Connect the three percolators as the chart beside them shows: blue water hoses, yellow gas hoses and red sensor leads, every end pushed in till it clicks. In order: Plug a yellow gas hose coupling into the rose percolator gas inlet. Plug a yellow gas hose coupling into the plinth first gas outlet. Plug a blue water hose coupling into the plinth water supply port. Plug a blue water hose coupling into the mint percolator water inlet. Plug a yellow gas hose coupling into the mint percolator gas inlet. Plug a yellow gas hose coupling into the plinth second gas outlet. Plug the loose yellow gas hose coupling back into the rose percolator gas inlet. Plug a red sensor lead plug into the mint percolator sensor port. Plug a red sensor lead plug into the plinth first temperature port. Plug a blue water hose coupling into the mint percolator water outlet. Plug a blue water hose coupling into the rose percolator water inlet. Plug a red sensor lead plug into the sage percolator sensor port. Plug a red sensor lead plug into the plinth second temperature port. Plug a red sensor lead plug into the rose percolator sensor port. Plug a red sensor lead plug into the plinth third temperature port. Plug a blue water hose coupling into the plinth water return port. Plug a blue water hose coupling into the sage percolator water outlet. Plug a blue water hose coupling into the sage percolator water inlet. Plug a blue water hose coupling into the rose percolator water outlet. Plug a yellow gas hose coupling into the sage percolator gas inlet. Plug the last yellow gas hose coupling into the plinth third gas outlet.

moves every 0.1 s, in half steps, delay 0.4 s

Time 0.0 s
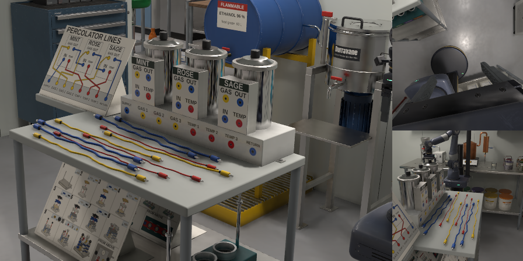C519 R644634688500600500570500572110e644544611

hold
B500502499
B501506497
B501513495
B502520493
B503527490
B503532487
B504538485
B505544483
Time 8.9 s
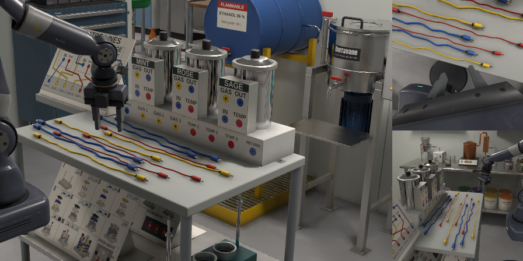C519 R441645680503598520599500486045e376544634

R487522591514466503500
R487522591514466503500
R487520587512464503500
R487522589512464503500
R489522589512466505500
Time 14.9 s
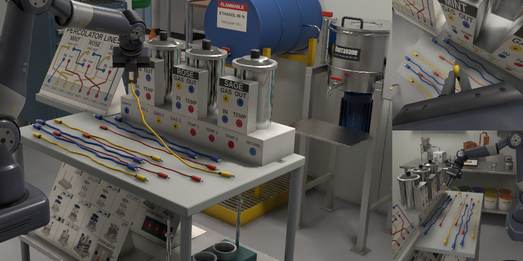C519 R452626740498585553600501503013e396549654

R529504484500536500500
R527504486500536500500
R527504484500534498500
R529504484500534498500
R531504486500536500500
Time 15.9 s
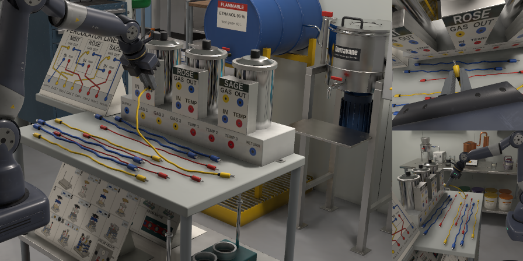C519 R467629733530585544581501442013e394548652

R510504507
hold
hold
hold
R508498508
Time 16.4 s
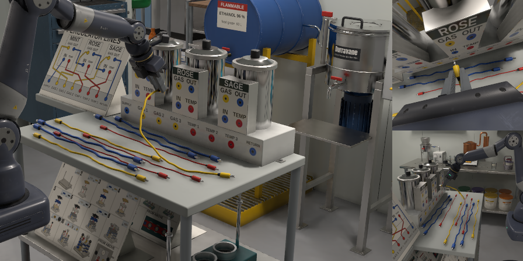C519 R475631736536585539573501432013e398551658

R517498519
R526500527
R530498530
R526498527
R519498521
R515498517
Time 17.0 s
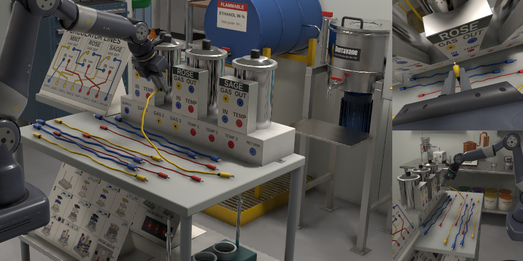C519 R477631739536585539573501432013e401553661

R515500513
R517498515
R517498515
R517498517
R517498517
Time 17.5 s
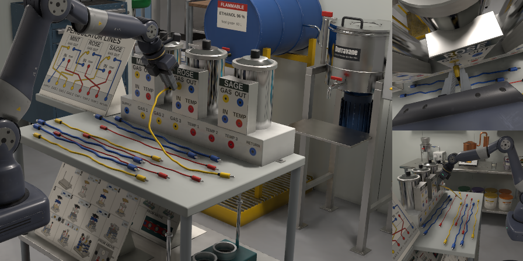C519 R483631745535585539573501432013e406556666

R513498509
R508498508
R506498504
R504498502
R504498500
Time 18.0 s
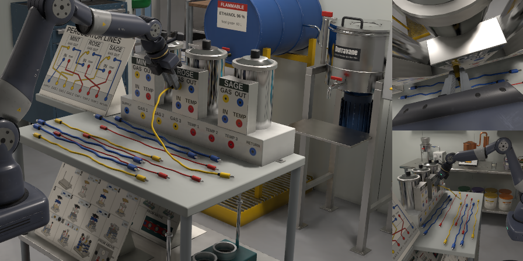C519 R484631747534586538573501432013e408558667

hold
hold
R500500498500500500500
hold
hold
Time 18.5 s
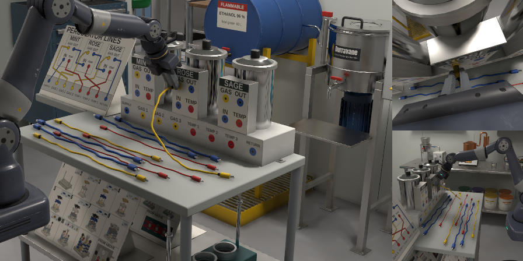C519 R484631747535585539573501432013e407557667

hold
R500498498
hold
hold
hold
R500498498500500500510
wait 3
R498498496
R496490494
R493480488502502498500
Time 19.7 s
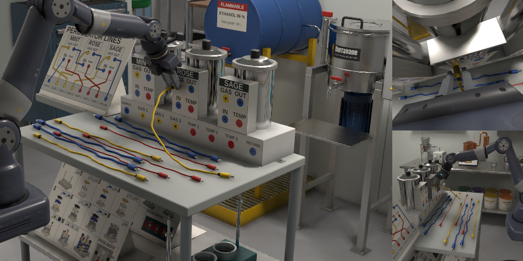C519 R484631747535585539573501432023e407557667

R490472475502506498500
R493472458500510500500
R509480441500516500500
R526494430500526500500
R537514424500532500500
R541528421500534500500
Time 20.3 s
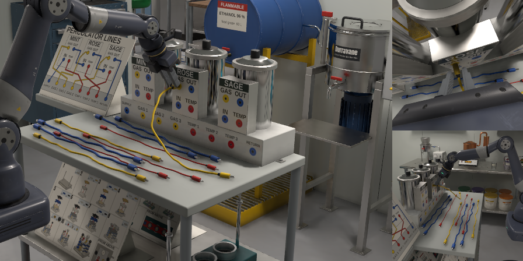C519 R483627743537585538571501430023e404554663

R543538421500536500500
R542542425500536500500
R543546423500536500500
R544544425498534500500
R543544423498536500500
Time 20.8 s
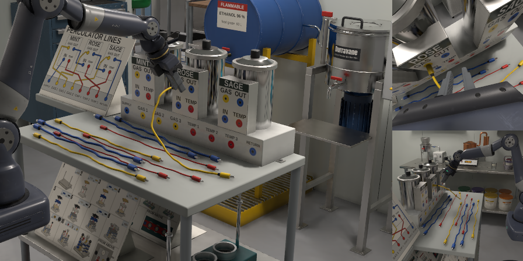C519 R491630724546585527550501414023e404552657

R541546423500536500500
R541544423500536500500
R544544425500536500500
R544542425500536498500
R542544425500536498500
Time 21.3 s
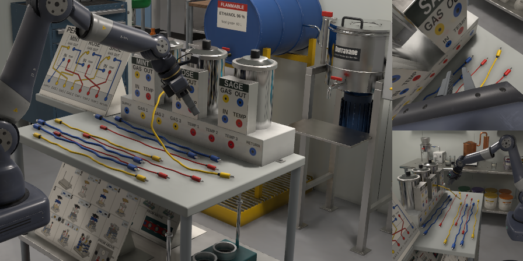C519 R504642704551585510518501402023e411555656

R542544425500536500500
R540544427500534500500
R534544436498530500500
R527542450498524500500
R518534467500516498500
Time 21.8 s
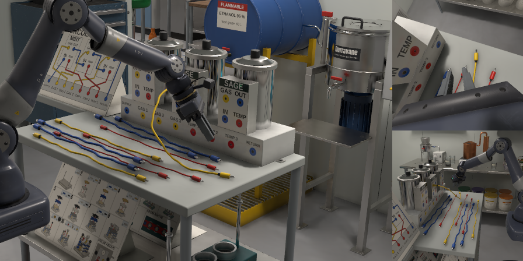C519 R516655683552585493484501401023e422561656

R509524481500508498500
R502508494
hold
hold
hold
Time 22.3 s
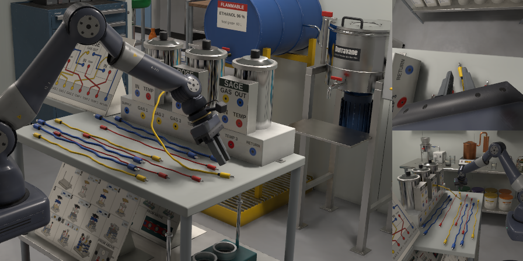C519 R524666670549585481462501407023e431568656

R498500498
hold
R498506500
R498514500
R498524500
R498526498
R498520500
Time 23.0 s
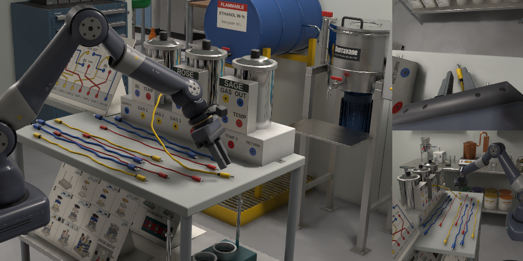C519 R524667669549585480462500407023e432568656

R498514500
R498510500
R498506498
hold
hold
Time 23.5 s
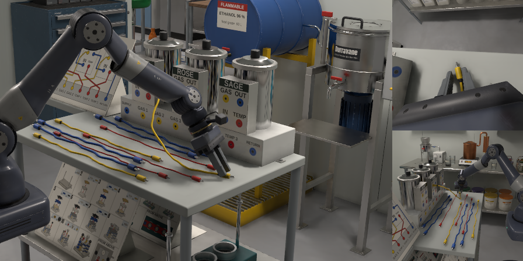C519 R524673670549585480462500407023e434571657

R500500498500502500477
hold
hold
hold
R498498500
R496490500
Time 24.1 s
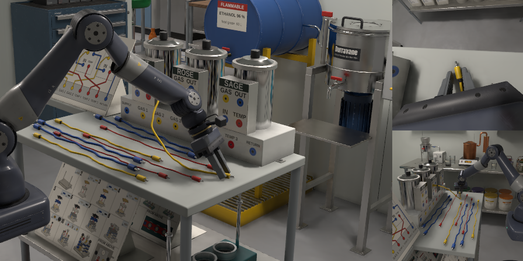C519 R524674669549585480461500408018e434571657

R490480499500498500500
R474472494500494500500
R455468489500490500500
R429470490500484500500
R410476497500478500500
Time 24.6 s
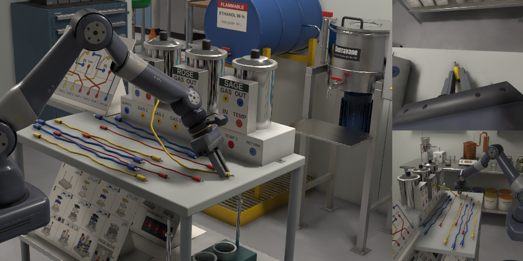C519 R523672669549585480462500408013e433570657

R401480514502474500500
R398484530500474502500
R400486544500474502500
R403486554500472502500
R407488560500474502500
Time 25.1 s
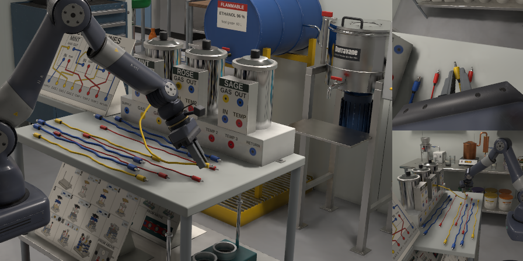C519 R503666669552584489478501402013e417557652

R412492565500474500500
R412494571500472500500
R416494573502472502500
R418494577502474502500
R423494579500474500500
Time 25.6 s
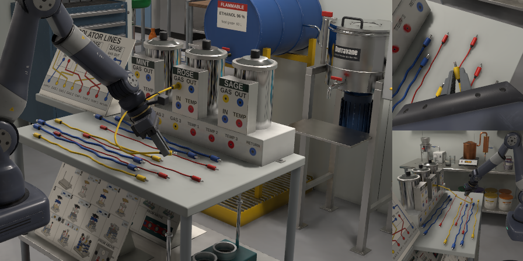C519 R477662684553585502503500400013e400550651

R427496583500472500500
R429496586502472502500
R433496590502474502500
R438498594500474502500
R444502596500472502500
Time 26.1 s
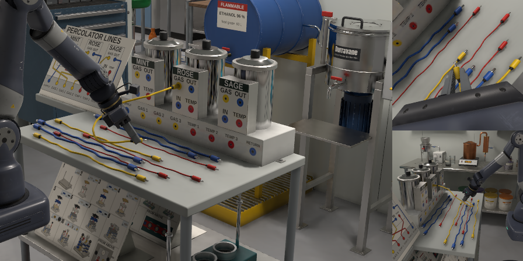C519 R455661704551585515528500404013e390548653

R452506599502472500500
R462506602502474500500
R472508606500474500500
R492510603500474500500
R510510602502474502500
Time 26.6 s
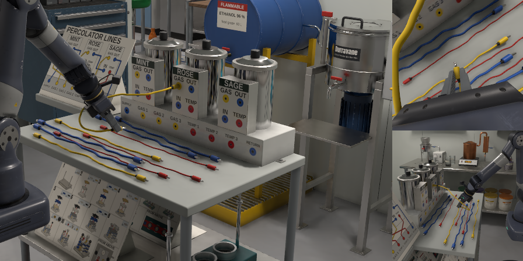C519 R439661730545585527551500414013e388550662

R527512591502478502500
R539512576502484500500
R535510552
R524506529502496500500
R513500509
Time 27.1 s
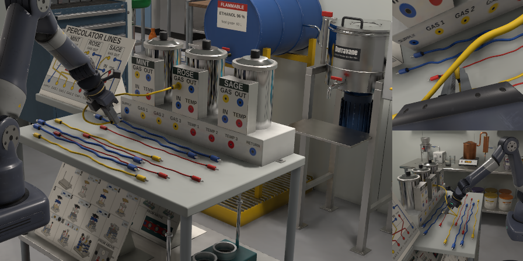C519 R438664757537585537570501428013e392558678

hold
R500498498
hold
hold
R502498498
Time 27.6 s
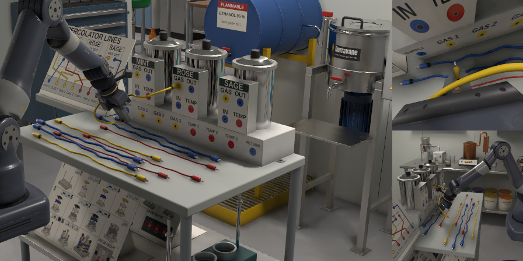C519 R443666766535585539573501432013e396562683

R510498505
R519498517
R528500526
R532498530500500498500
R530498526
R523498519
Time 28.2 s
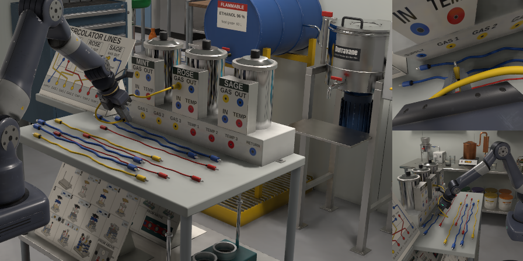C519 R445666768535585539573501432013e397564685

R519498515
R515496513
R517494515
R519494517
R517494515
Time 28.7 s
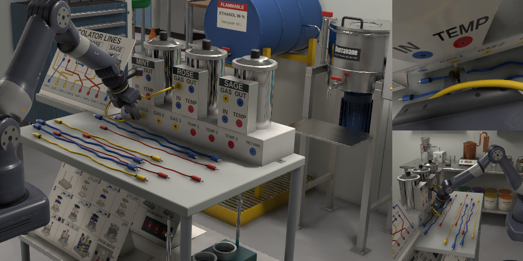C519 R452666775535585539573501432013e401569689

R517496515
R510496507
R508494504
R504494500
R502494498
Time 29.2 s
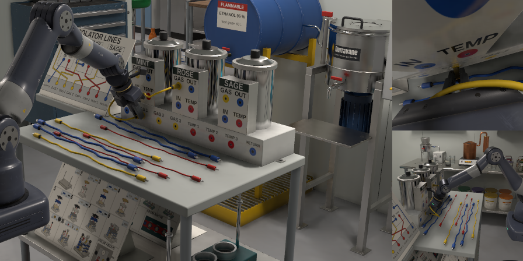C519 R454666777535586538573500432013e402571691

R502494496
hold
hold
R500498498500500500500
hold
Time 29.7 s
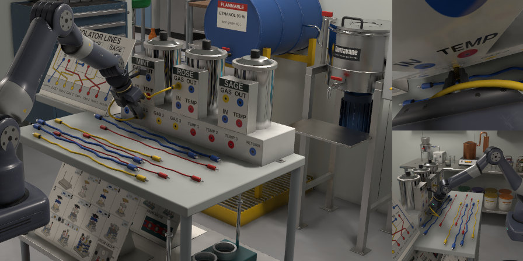C519 R454666777535585539573501432013e402570691

hold
hold
R500498496500500500510
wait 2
R500498498
R498494496
R493486490
R489472485502500498500
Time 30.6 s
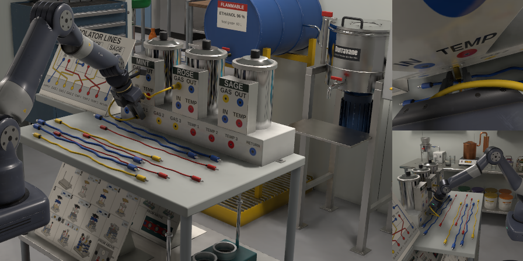C519 R454666777535585539573501432023e402570691

R483450479
R483432479
R487412485
R493402490
R498392494
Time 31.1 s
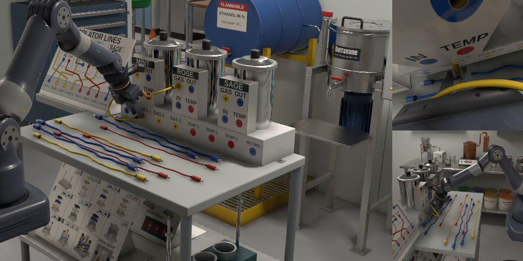C519 R451660774536585539573500432023e399566687

R498394498
R496408502500494502500
R488430507500486500500
R481456513500476500500
R473476518502470500504
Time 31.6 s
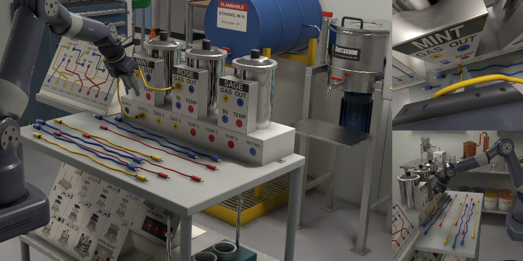C519 R449634772536585539573500432023e394558677

R469490520502466500500
R463494522502462502500
R463494524504462502500
R461494524504462502500
R458496527502460500500
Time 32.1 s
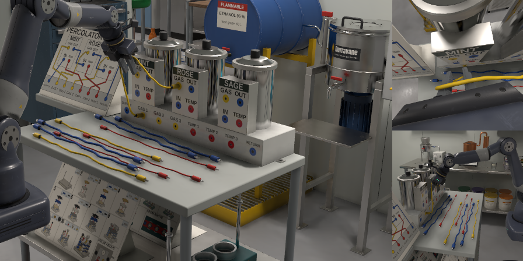C519 R445627776526585545587499451026e394557675

R456496529502460500500
R452494531502460500500
R448494535502458498500
R442496540500456498500
R437496544498456496500
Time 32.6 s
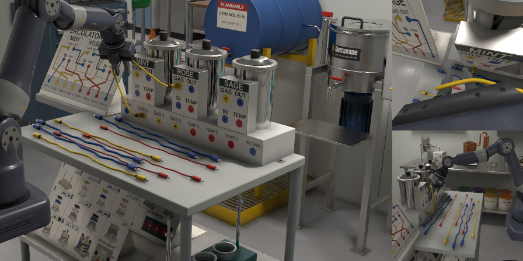C519 R438630780508585552599501483027e396558677

R431494548500454494500
R494498502500502498500 B500500500
R502494496496518498497
R483494509494500492500
hold
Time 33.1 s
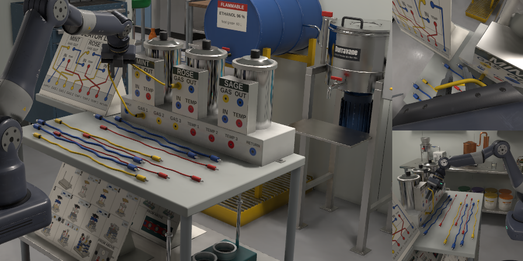C519 R434632784488583554599504515027e400562681

hold
R481494511
R483496509
hold
R484496507
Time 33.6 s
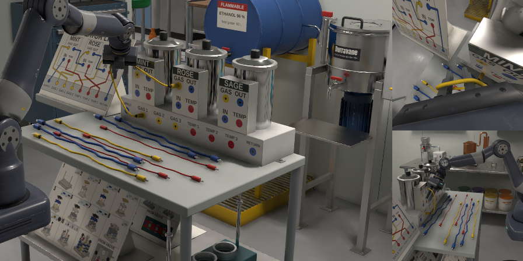C519 R436632782492583556600506505024e400561679

hold
R486496507
R486498507
R486498505
R488498505
